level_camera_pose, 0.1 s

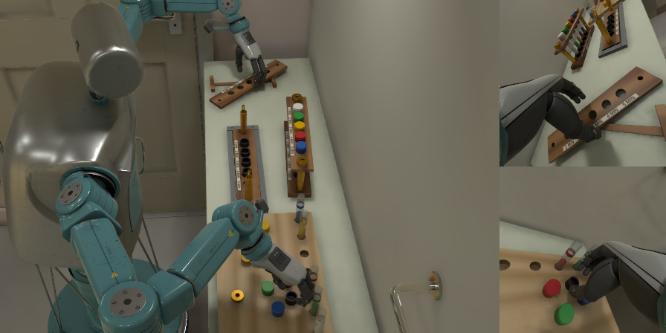R 94 1006 616, 14 99 1, 81 -10 -58, 34, tips 15 22 124, 21 72 126, 4 71 125. L 2 1018 1394, 0 100 0, -67 0 74, 68, tips 15 -5 124, 21 -88 126, 5 -88 125. Base. Camera 1066, 0 72 70, 100 0 0
R524751404514599501581490442034t500500500i500500500m500500500 L501754598500600500433500574068t500500500i500500500m500500500 B500500500

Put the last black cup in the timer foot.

R524755404514599501581489442025t500507501i500494500m500495500 L501754598500600500433500574067t500499500
